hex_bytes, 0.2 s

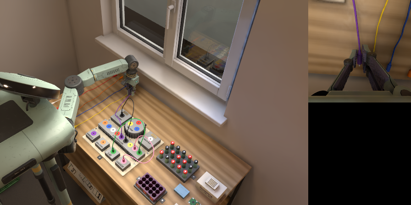R -90 1332 1387, -1 100 -1, -77 0 64, 12. Base. Camera 2170, 3 71 70, 100 -4 0

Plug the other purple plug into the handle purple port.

8887E958681388867EEB6800800800
